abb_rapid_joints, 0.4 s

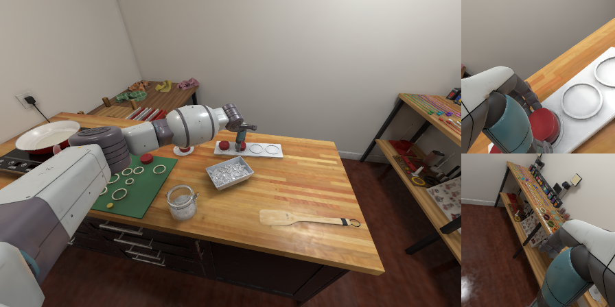R joints 125 102 -82 129 69 -102 65, 422 -585 1307, 0 0 -100, 69 -72 0, 119, tips 21 -14 152, 30 130 154, 6 130 155. L joints 85 31 -82 75 47 -59 52, 888 118 939, -1 0 -100, -100 4 1, 53, tips 21 -19 153, 30 -95 154, 6 -90 154. Torso joints 538. Base. Head 12 41. Camera 149 17 1524, 74 15 -66, 20 -98 0
T_ROB_R: MoveAbsJ [124.9,101.8,-81.7,129.1,69.1,-102.4,64.6], vmax, fine, tool0;
T_ROB_R: g_MoveTo 119.0;
T_ROB_R: Set_thumb [21.3,-13.6,151.9];
T_ROB_R: Set_index [29.9,129.6,153.6];
T_ROB_R: Set_middle [5.8,130.3,154.5];
T_ROB_L: MoveAbsJ [84.6,30.7,-81.9,75.4,46.8,-58.6,51.6], vmax, fine, tool0;
T_ROB_L: g_MoveTo 53.0;
T_ROB_L: Set_thumb [20.8,-19.3,153.3];
T_ROB_L: Set_index [29.6,-95.1,154.4];
T_ROB_L: Set_middle [6.1,-90.2,154.4];
Set_torso [538.5];
Set_base [0.0,0.0,0.0];
Set_head [11.6,41.2];

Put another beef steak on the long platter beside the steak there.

T_ROB_R: Set_thumb [21.2,-13.5,151.9];
T_ROB_L: g_MoveTo 68.1;
T_ROB_L: Set_thumb [20.8,-11.8,153.3];
T_ROB_L: Set_index [29.6,-102.5,154.4];
T_ROB_L: Set_middle [6.0,-100.5,154.4];
Set_base [0.0,0.1,0.0];
